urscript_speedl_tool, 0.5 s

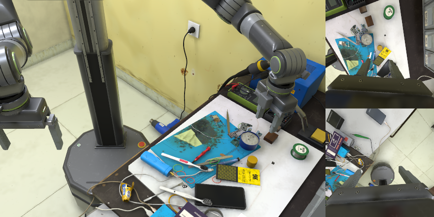R -295 508 419, 0 100 0, -100 0 -1, 110. L 308 618 595, 0 100 0, 40 0 -92, 54. Camera 836, 0 69 72, 100 0 0

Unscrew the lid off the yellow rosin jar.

speedl(in_tool([0.001, -0.001, 0.088, 0.00, 0.00, 0.00]), a=5) # right
rq_move(0) # right
speedl(in_tool([0.000, -0.002, 0.089, 0.00, 0.00, 0.00]), a=5) # left
rq_move(131) # left
